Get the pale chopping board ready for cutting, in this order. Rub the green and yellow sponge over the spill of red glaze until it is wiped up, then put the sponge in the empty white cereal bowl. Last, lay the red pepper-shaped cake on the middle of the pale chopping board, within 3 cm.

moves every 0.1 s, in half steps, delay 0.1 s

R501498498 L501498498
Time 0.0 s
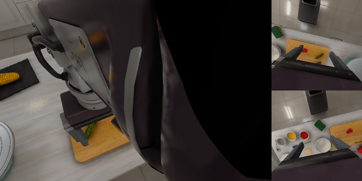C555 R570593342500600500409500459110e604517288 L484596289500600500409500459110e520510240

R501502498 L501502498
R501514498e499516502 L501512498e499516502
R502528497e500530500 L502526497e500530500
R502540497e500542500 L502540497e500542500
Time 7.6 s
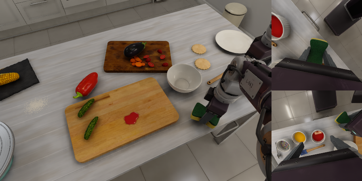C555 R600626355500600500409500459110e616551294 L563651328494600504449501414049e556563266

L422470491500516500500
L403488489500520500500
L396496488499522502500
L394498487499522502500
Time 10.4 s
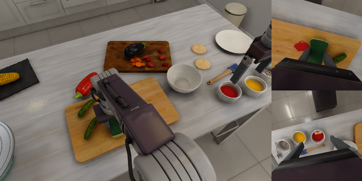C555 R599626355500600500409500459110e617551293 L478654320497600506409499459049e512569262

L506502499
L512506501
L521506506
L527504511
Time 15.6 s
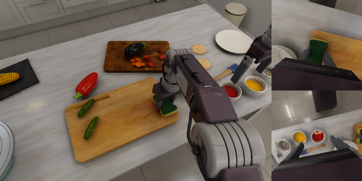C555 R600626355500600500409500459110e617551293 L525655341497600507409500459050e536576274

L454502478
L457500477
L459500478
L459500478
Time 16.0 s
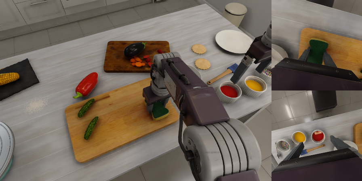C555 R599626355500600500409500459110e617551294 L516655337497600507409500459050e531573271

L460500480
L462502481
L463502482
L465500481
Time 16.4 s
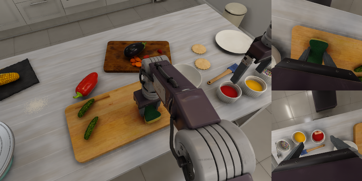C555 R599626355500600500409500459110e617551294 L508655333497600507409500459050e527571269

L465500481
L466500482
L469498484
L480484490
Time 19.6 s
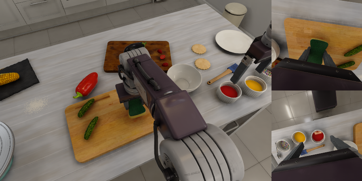C555 R599626355500600500409500459110e617551293 L493646334497599514406502466049e521568266

L431532452488486499500
L456538469493490500500
L481538485
L502528497
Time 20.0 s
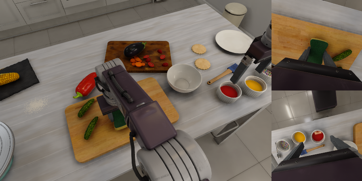C555 R599626354500600500409500459110e617551293 L481653326498600507409501459049e513574266

L513512502
L528504509
L541504516
R501500498 L547502518
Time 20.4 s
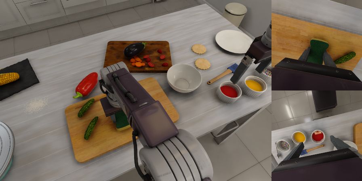C555 R599626354500600500409500459110e617551293 L484655327497600507409500459050e514575266

L548500519
L547500518
L544500518
L542500517
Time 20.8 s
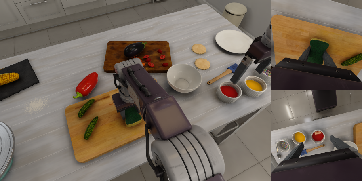C555 R599626354500600500409500459110e616551293 L492655331496600507409499459050e518575268

L542502517
L541502516
L539500515
L539500515
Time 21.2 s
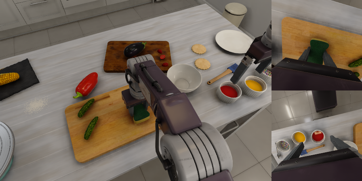C555 R599626354500600500409500459110e617551293 L500655335496600507409499459050e522576270

L539500515
L537500513
L533498513
L522480507
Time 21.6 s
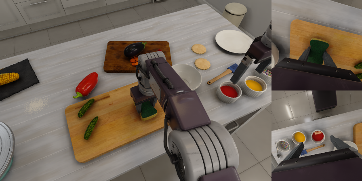C555 R599626354500600500409500459110e617551293 L507655338496600507409499459050e526577272

L512458504
L514438511504506501500
L525434519509512502500
L543446536516520502500
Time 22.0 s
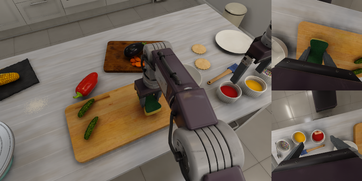C555 R599626355500600500409500459110e617551293 L511647340496600509408500461049e528577272

L558464546522524504500
L564476554525528507500
L562478554524526505500
L550480543519522505500
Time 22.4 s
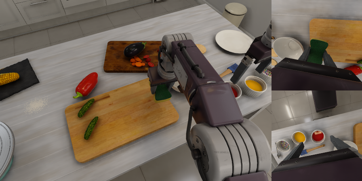C555 R599626354500600500409500459110e617551293 L522639350496597524402501478049e534571271

L534486528513516502500
L516492515509508502500
L508496506506504499500
hold
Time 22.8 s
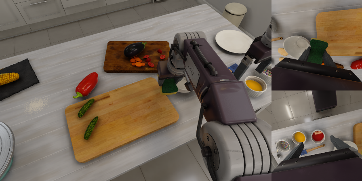C555 R599626355500600500409500459110e617551293 L528637356496595532401500488049e538570271

hold
L500498497
hold
hold
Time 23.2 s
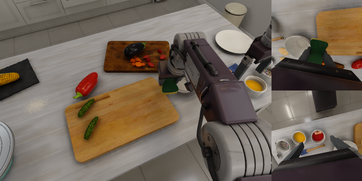C555 R599626355500600500409500459110e617551293 L529637356497594533401501488049e538569271

L516496509504504501500
L535494524510510503500
L560490540516518505500
L577490551521524506500
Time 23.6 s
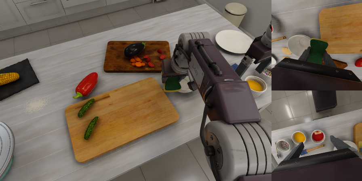C555 R599626354500600500409500459110e617551293 L533637360497593537400500493049e539569271

L574504554522524504500
L561526549518520503500
L536554535512512501500
L516574522507506500500
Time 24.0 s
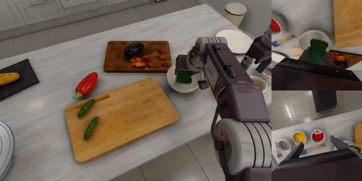C555 R600626354500600500409500459110e617551293 L547640371501588548400497508049e545574273

L502570511
L498550503
L497524498
L498508496
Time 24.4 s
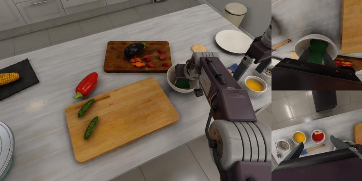C555 R599626355500600500409500459110e617551293 L548652373502587550401496510049e546581276

hold
hold
hold
L500498497500500500523
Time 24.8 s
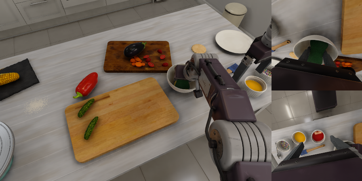C555 R599626355500600500409500459110e617551293 L548653373502586550401496509049e546582276

hold
hold
hold
hold
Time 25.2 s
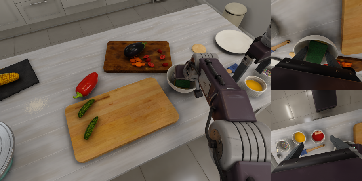C555 R599626355500600500409500459110e617551293 L548653373502587550401496509072e546582276

hold
hold
hold
hold
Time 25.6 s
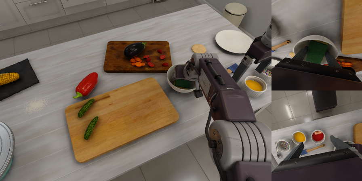C555 R599626355500600500409500459110e617551293 L548653373502587550401496509072e546582276

hold
hold
hold
L500478490
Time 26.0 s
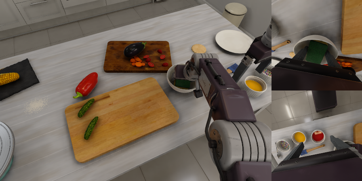C555 R599626355500600500409500459110e617551293 L548653373502587550401496509072e546582276

L498454483
L497426475
L486414469500498500503
L459430471503492500500
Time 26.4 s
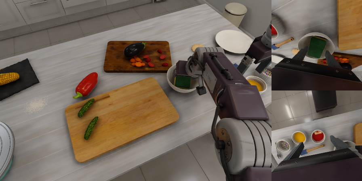C555 R599626355500600500409500459110e617551293 L548642370502586551401496509072e546574273

L427456477504486501505
L403482482506482502500
L390496486509480502503
L384502487509478502500
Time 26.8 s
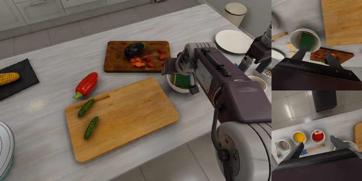C555 R599626355500600500409500459110e617551293 L532635366496584554400496499080e541564268

L384502484509478502503
L384502484509478502500
L384502484509478502503
L384502487509478502500
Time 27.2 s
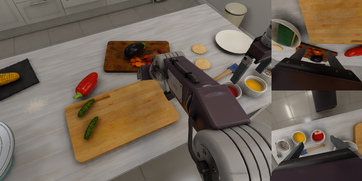C555 R599626354500600500409500459110e617551293 L508636364487581558401496483086e532562265

L384502487510478503503
L384502487509478504500
L384502484509478504503
L384502484509478502500
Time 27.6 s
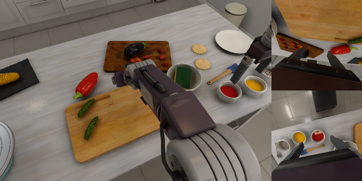C555 R599626354500600500409500459110e617551293 L484637361477577560405496468092e523564264

L385502486510478503503
L385502486510478503500
L384502484510478503503
L384502484509478502500
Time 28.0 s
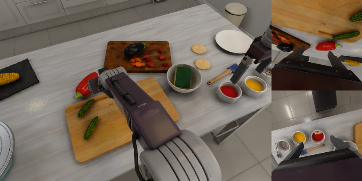C555 R599626354500600500409500459110e617551293 L460637359467572560411498454098e514570264

L391502485509480502500
L416500489508484503500
L444500490505488504500
L471498495503494502500
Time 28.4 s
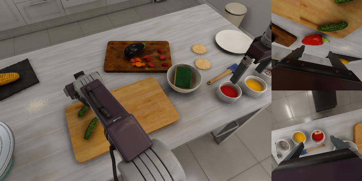C555 R599626354500600500409500459110e617550293 L440638356459569559418500443098e505581264

L488498499
L497498498502498501500
L500498497
hold
